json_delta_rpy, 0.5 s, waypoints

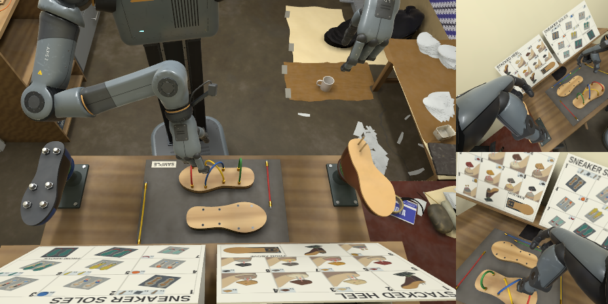R 468 39 268, -7 34 -94, 96 -24 -15, 46, tips 17 2 124, 27 84 119, 6 44 75, -13 40 66. L 401 382 503, -10 -10 -99, -95 29 7, 46, tips 17 -2 124, 27 -84 119, 6 -44 75, -13 -40 67. Base. Camera 866 6 998, -47 12 -87, 19 98 3

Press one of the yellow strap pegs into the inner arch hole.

{"right": {"position": {"x": 10.9, "y": -35.0, "z": -4.5}, "rotation": {"roll": -0.1, "pitch": 0.0, "yaw": 16.7}, "grip": 0.17, "thumb": {"thumb_x": 0.2, "thumb_y": 21.0, "thumb_z": -16.1}, "index": {"index_x": -1.5, "index_y": -18.0, "index_z": -10.2}, "middle": {"middle_x": 0.0, "middle_y": 0.0, "middle_z": -0.1}, "ring": {"ring_x": 0.1, "ring_y": 0.0, "ring_z": -0.1}}, "left": {"position": {"x": -5.4, "y": -122.2, "z": -32.1}, "rotation": {"roll": -10.1, "pitch": 8.5, "yaw": -22.2}, "grip": 0.17, "thumb": {"thumb_x": 0.2, "thumb_y": -21.0, "thumb_z": -16.1}, "index": {"index_x": -1.7, "index_y": 19.1, "index_z": -10.0}, "middle": {"middle_x": 0.0, "middle_y": 0.0, "middle_z": -0.1}, "ring": {"ring_x": 0.2, "ring_y": 0.8, "ring_z": 0.1}}}
